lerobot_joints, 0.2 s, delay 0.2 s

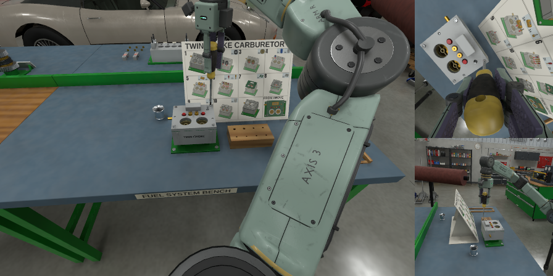R joints 28 125 -81 67 120 -109 156, 749 120 1120, 0 0 -100, 95 -31 0, 30. Torso joints 601. Base. Head 13 45. Camera 235 18 1334, 69 15 -70, 22 -98 0
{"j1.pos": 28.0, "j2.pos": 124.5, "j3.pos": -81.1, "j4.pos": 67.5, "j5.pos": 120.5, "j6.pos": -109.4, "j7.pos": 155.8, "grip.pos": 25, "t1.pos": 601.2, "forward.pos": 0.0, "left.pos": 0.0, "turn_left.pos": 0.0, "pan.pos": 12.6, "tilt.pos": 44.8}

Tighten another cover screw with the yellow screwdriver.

{"j1.pos": 26.6, "j2.pos": 122.3, "j3.pos": -77.4, "j4.pos": 65.8, "j5.pos": 116.9, "j6.pos": -112.9, "j7.pos": 138.6, "grip.pos": 19, "t1.pos": 600.5, "forward.pos": 0.0, "left.pos": 0.0, "turn_left.pos": 0.0, "pan.pos": 12.6, "tilt.pos": 44.8}
